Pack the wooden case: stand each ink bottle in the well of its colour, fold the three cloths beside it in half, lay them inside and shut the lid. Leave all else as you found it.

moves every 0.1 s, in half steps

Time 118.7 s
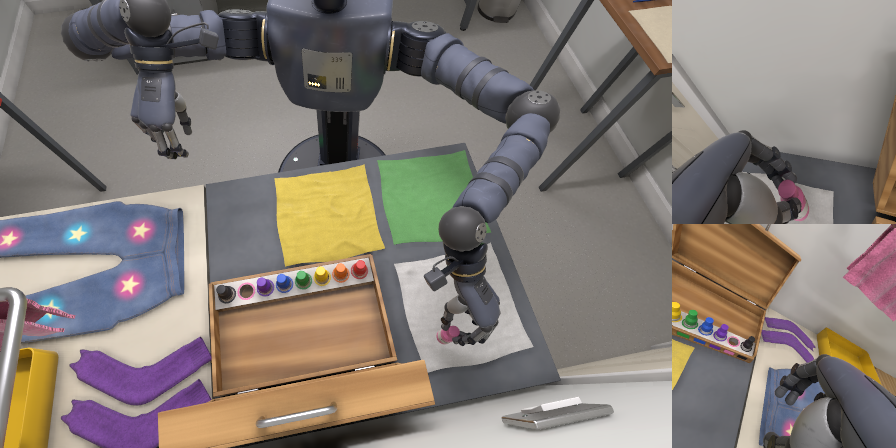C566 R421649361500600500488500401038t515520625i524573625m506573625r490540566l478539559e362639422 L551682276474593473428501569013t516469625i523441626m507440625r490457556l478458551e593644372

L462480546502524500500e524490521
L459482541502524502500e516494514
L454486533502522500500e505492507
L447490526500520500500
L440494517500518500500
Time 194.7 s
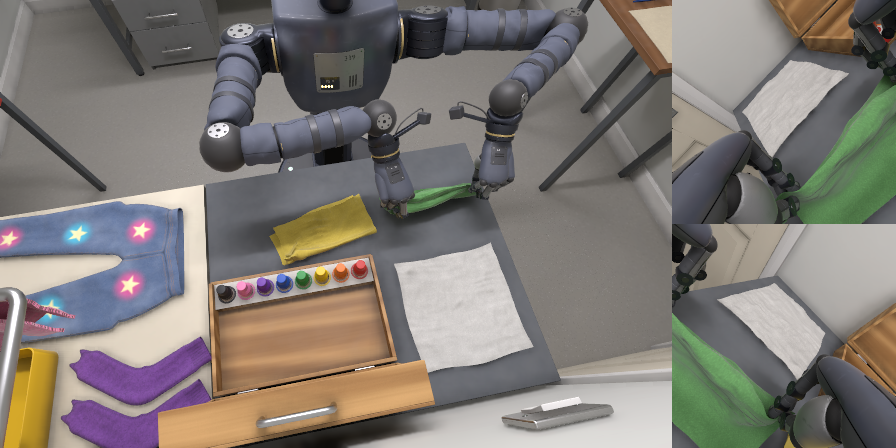C566 R532698351501600498540498408000t510548621i523547625m506564623r490543556l478542551e442649356 L580698360500600498504502600000t515467624i523454624m506449624r490457556l478458551e634657448

R504516484494500497500 L504516484e500496498
R502518484496500498500 L504516484496500502500
R502518486496500498500 L504516484494500501500
R502516486496500498500 L502518486494500499500
R502518486494500499500 L502518486494500499500
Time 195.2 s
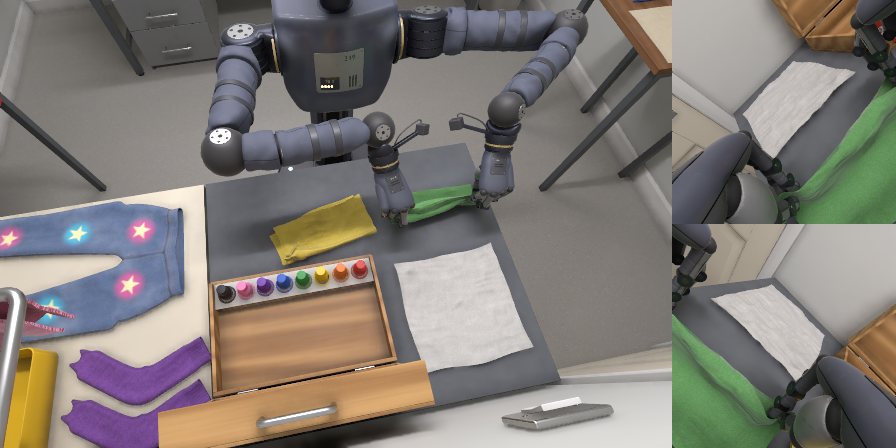C566 R533702347503600494540494409000t510548621i523547625m506564623r490543556l478542551e441652356 L581702356499600494504506600000t515467624i523454624m506449624r490457556l478458551e634657447

R502520486494500499500 L501518488
R503518488496500498500e502504500 L503518488496500500500
R501518488496500498500 L503520488494500499500
R501518488494500497500 L501518488494500501500
R501518490496500498500 L501516490496500502500
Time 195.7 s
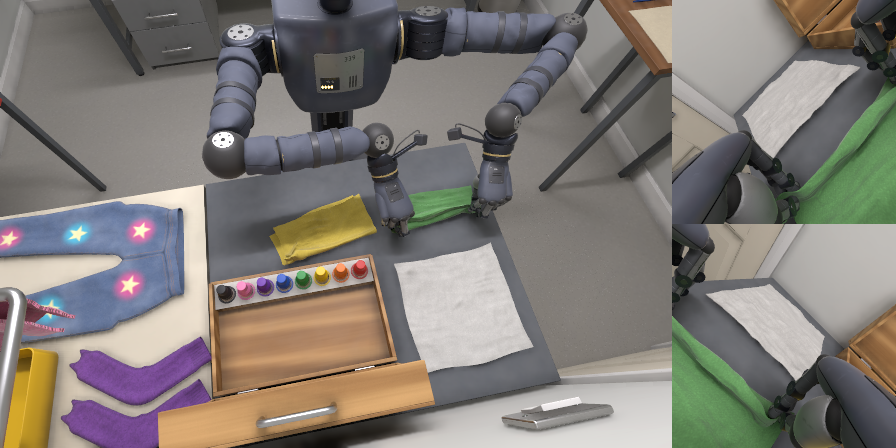C566 R533708343505599490540489409000t510548621i523547625m506564623r490543556l478542551e441654356 L582708352499599489504511599000t515467624i523454624m506449624r490457556l478458551e634659445

R501514492496500498500 L501514492496500500500
R501512494 L501512494496500500500
R500510496498500500500 L500510498
R500506498 L500506498
hold
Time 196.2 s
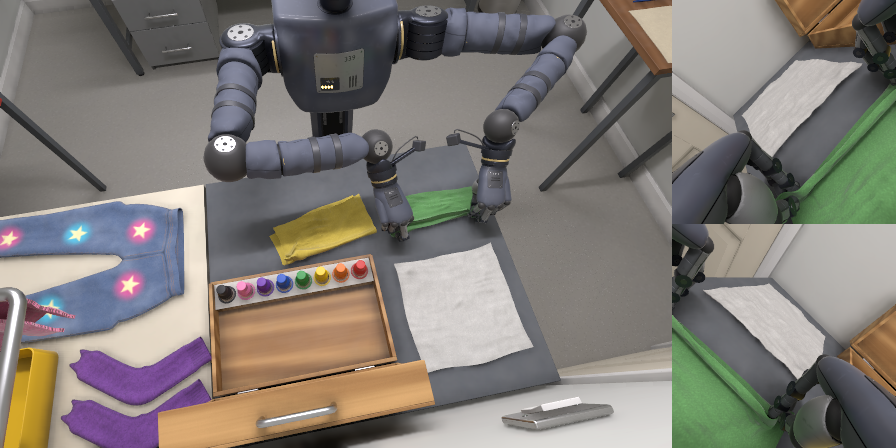C566 R534711342506599487540486409000t510548621i523547625m506564623r490543556l478542551e441656355 L582711351500599486504514599000t515467624i523454624m506449624r490457556l478458551e634660445

Lt502480493
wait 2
R501500494 L500500498
R501498490 L500500496
R501498488 L501500494
R501498490 L501500494
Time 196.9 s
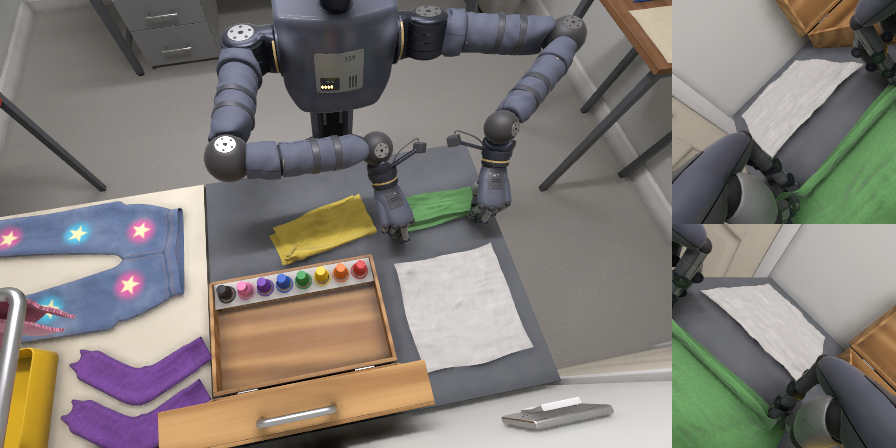C566 R534711340505599487540486409000t510548621i523547625m506564624r490543556l478542551e441657355 L582711350499599487504513599000t515467624i523454624m506449624r490457556l478458551e634659444

R501500494
hold
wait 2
Rt507502499i500497498m500500499r500499502l500499501 Lt501487496i499501500m500501499r500500502l500501501
Rt506487503i502512501m500504501r500498506l501497503 Lt500501500i501487502m500489501r500501503l501503503
Rt505476504i502522501m500507502l501498507 Lt500510500i501479501m500481501r500502508l501502505
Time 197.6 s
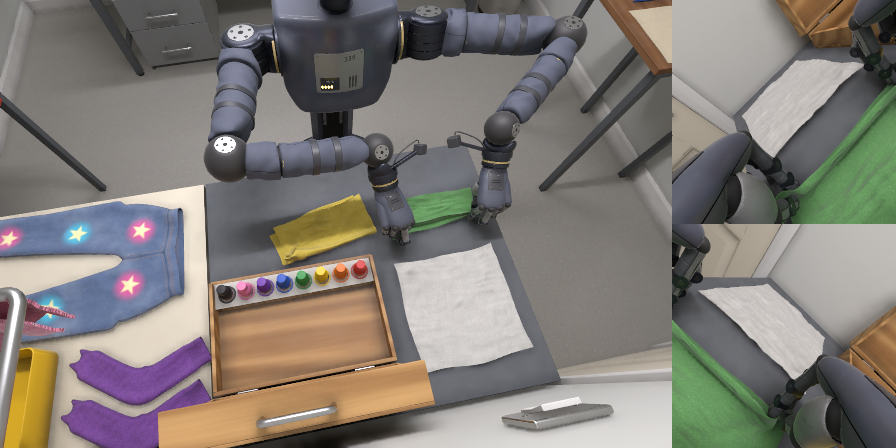C566 R534711339505599487540486409000t510547620i523548624m507565623r490541558l478540552e441657355 L582711349500599486504514599001t515465623i524450626m506446624r490458558l478459552e634659444

Rt506473504i501521501 Lt500514501i500478500m500481501r500501505l500501504
Ri499516500r500500502l500500504 Lt500511501m500489501l500501503
Rt500494500i499506500r500500502 Lr500500502l500500502
Rr500500502l500500502
Rr500500502 Lr500500502l501500502
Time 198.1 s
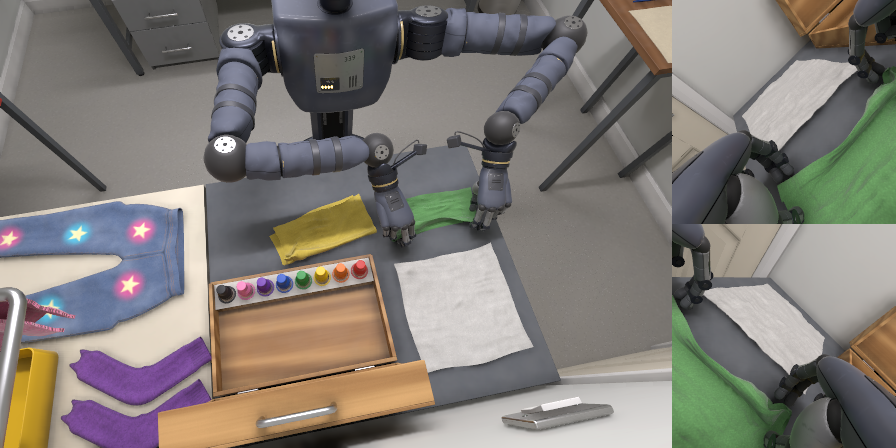C566 R534711339505599487540486409035t515522624i524571626m507571625r490541564l479539560e441657355 L582711349500599486504514599035t515478624i524428626m506428625r490459564l478461558e634659444

Rr500500502 Lr500500502
Rr500500502
Ll500500501
hold
R500498500 L500498500
hold
R500498500 L500498500
R500496500 L500496500
R500492500 L500492500
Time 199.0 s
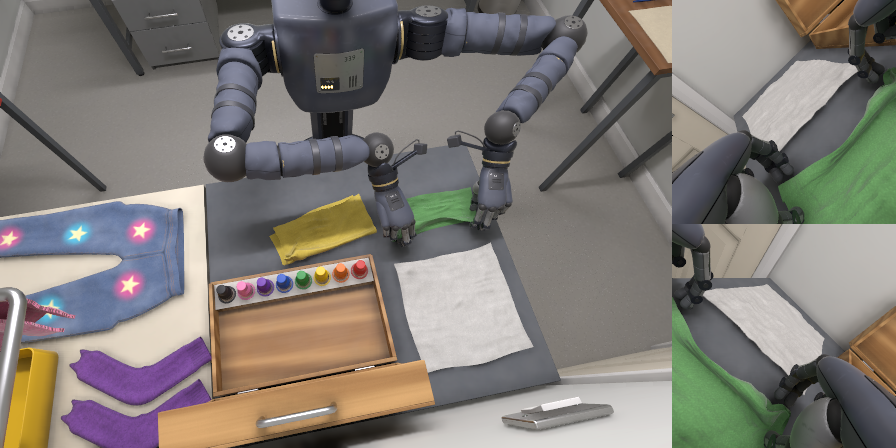C566 R534710339505599487540486409035t515522624i524571626m507571625r490541566l479539560e441656355 L583711349500599487504514599035t515478624i524428626m506428625r490459566l478461559e634659444

R500488500 L500488500
R500484500 L500484500
R500478500 L500478500
R498474500 L500472500
R498472500 L500472500
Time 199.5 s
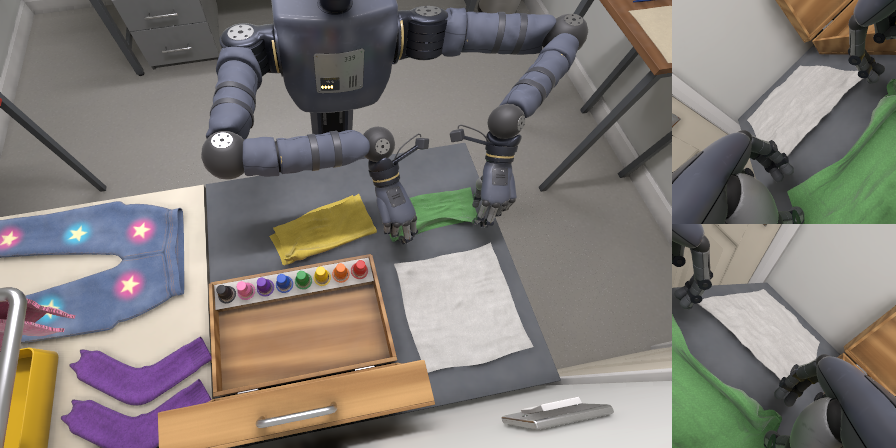C566 R534705339505599487540486409035t515522624i524571626m507571625r490541566l479539560e441654356 L583705349500599486504514599035t515478624i524428626m506428625r490459566l478461559e634658444

R500480502 L500482500
hold
hold
hold
R501490488t500492500i500508500m500509500e500488500 L501488488t500508500i500492500m500492500e497486492
R503478474502502500500t500484500i500516500m500517500 L503476476502498500500t500516500i500484500m500484500
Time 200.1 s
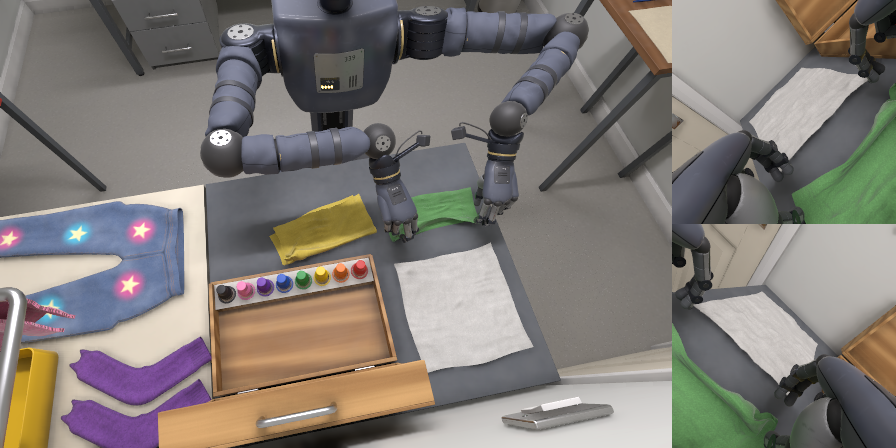C566 R534702338505599487540486409038t515520624i524573626m507573625r490541566l479539560e441652356 L583702348499599486504514599038t515480624i524427626m506427626r490459566l478461559e633657444

R505472462504502500500i500515500 L506470464504498500500
R505472456506502503500 L509472457504498500500
R506476450 L510478451504498498500
R508482449504500500500 L510484449504500498500
R507492444504500500500 L509492445504500500500
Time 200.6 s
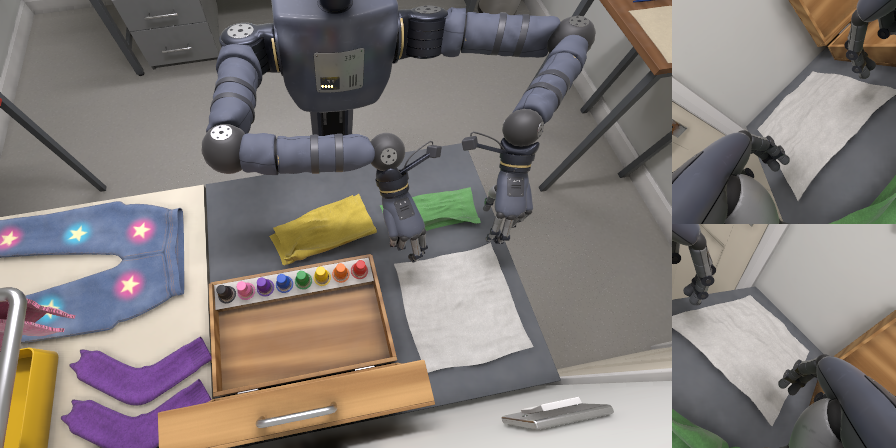C566 R536696326504600491539491408067t515506624i524588626m507588625r490541566l479539560e443650356 L585696337500600491503509600067t515494624i524413626m506412625r490459566l478461559e631652433

R507500442504502502500e520502500 L509498443504500500500
R509504443e522502501 L511504443504500498500
R509502441502500500500e522506501 L513504443504500498500
R509504441504500500500e522508503 L511504443504500500500
R509504443504500500500 L509504443
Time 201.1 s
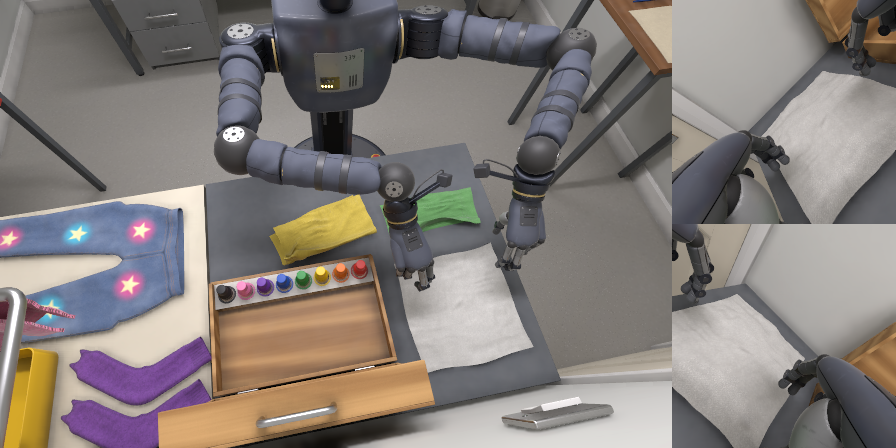C566 R538696310502600495538495408067t515506624i524588626m507588625r490541566l479539560e449651356 L588696321500600495503505600067t515494624i524413626m506412625r490459566l478461559e626650420

R509506445504500502500 L511506445502498500500
R507510444 L510508447504498498500
R506516448502500500500 L510514449e475500457
R507522455502500500500 L507522455502500500500e476502461
R507528461502500500500 L507530463502500500500e480508467
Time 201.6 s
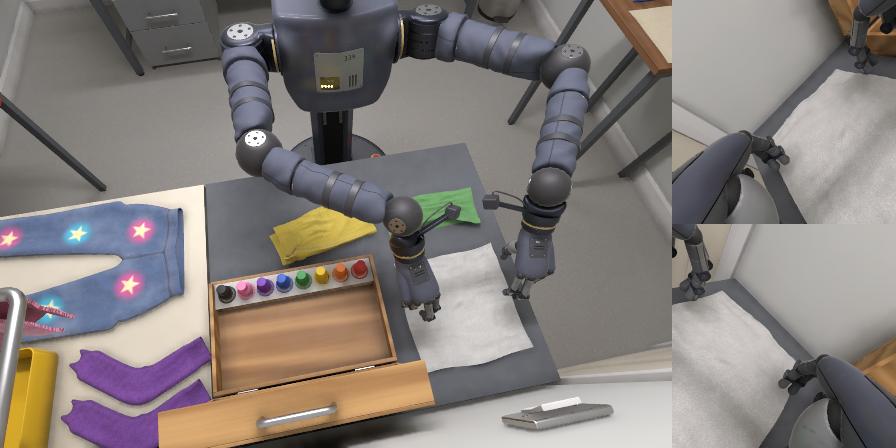C566 R540700296501600499538499408067t515506624i524588626m507588625r490541566l479539560e459655357 L591700307500600499502501600067t515494624i524413626m506412625r490459566l478461559e619650408

R506532466 L508532469
R505532474500500500500 L505532474500500500500
R504530480 L502528480
R502520486500500502500 L502522486502500500500
R501514494 L501512492
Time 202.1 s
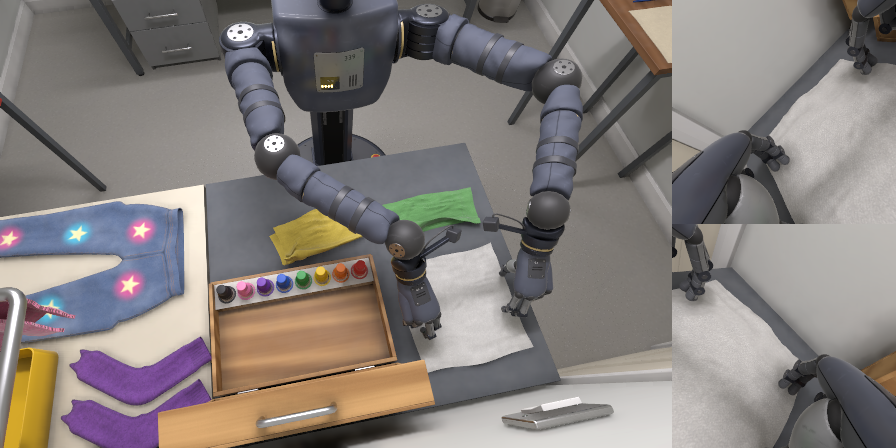C566 R541708290500600500539500408067t515506624i524588626m507588625r490541566l479539560e466661359 L592708301500600500502500600067t515494624i524413626m506412625r490459566l478461559e615654402

R500506498
L500500500
R500498500
hold
R500500500 L500502500
R500508500 L500510500
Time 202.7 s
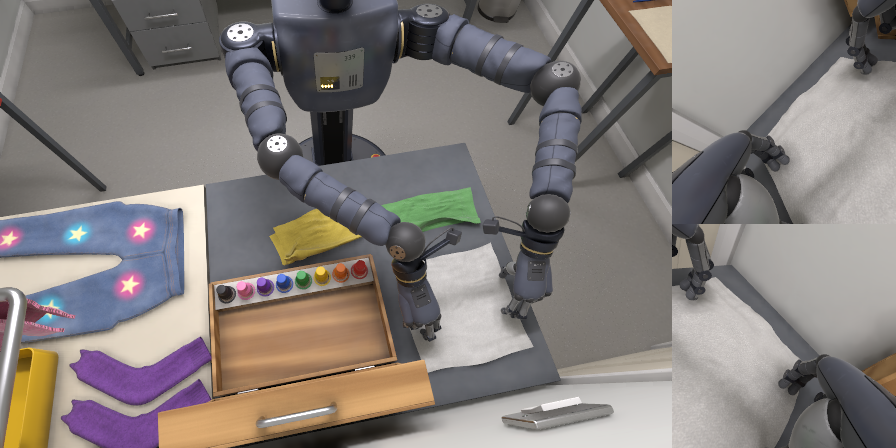C566 R541709289500600500539500408067t515506624i524588626m507588625r490541566l479539560e467661360 L592709300499600500502500600067t515494624i524413626m506412625r490459566l478461559e615654401

R500518500 L500518500
R500520500 L500518500
R500516500 L500516500
R500510500 L498510502
R500506500 L498506502
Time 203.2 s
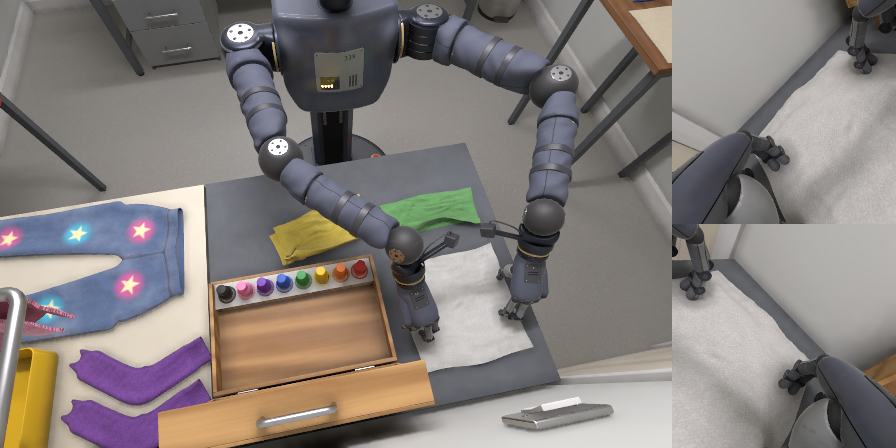C566 R542713289500600500539500408067t515506624i524588626m507588625r490541566l479539560e467663360 L592713300500600500502500600067t515494624i524413626m506412625r490459566l478461559e615656401

hold
L500504500
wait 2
Rt500506500i500496500m500495500 Lt500495500i500504500m500505500
hold
Ri500496500 Lt500495500i500504500
Rt500505500i500496500m500495500 Lt500495500i500505500m500505500
